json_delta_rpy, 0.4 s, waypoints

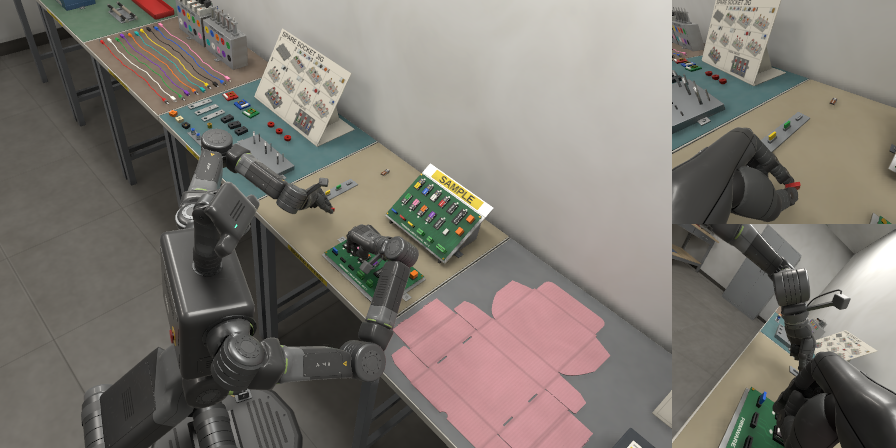R 463 129 87, -13 40 -91, -30 86 42, 0, tips 21 44 80, 18 48 125, 6 44 74, -10 40 66, -22 38 60. L 478 342 63, 59 -14 -79, -23 -97 0, 0, tips 15 -36 125, 17 -51 125, 7 -45 63, -10 -43 56, -22 -42 51. Base. Camera -55 -916 1346, 29 65 -70, 93 -36 5

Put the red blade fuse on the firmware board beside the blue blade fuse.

{"right": {"position": {"x": -0.2, "y": 0.2, "z": -0.2}, "thumb": {"thumb_x": 0.4, "thumb_y": 0.2, "thumb_z": 0.5}, "index": {"index_x": -0.4, "index_y": 0.5, "index_z": -0.2}, "middle": {"middle_x": 0.0, "middle_y": -0.3, "middle_z": 0.3}, "ring": {"ring_x": 0.0, "ring_y": 0.0, "ring_z": -0.1}, "little": {"little_x": 0.0, "little_y": 0.0, "little_z": -0.1}}, "left": {"position": {"x": -5.1, "y": -93.8, "z": -0.7}, "rotation": {"roll": -0.3, "pitch": -0.3, "yaw": -29.8}, "thumb": {"thumb_x": 2.0, "thumb_y": -12.0, "thumb_z": -3.8}, "index": {"index_x": 1.2, "index_y": 4.1, "index_z": -2.0}, "middle": {"middle_x": 0.0, "middle_y": 0.2, "middle_z": 0.2}, "ring": {"ring_x": -0.1, "ring_y": -0.6, "ring_z": -0.2}, "little": {"little_x": 0.4, "little_y": 0.0, "little_z": -0.1}}, "base": {"forward": 0.1, "left": -0.1, "turn_left": 0.0}}
